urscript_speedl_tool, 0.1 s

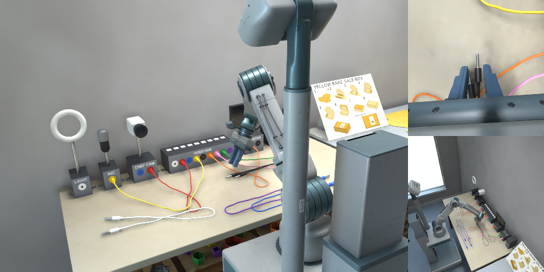R 83 637 1365, -42 88 -20, -45 -1 90, 22. Base. Camera 703, -2 35 94, 100 6 0

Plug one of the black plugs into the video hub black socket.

speedl(in_tool([-0.003, 0.010, 0.109, -0.04, -0.07, 0.16]), a=5)
rq_move(203)
set_base([0.000, 0.000, 0.00])
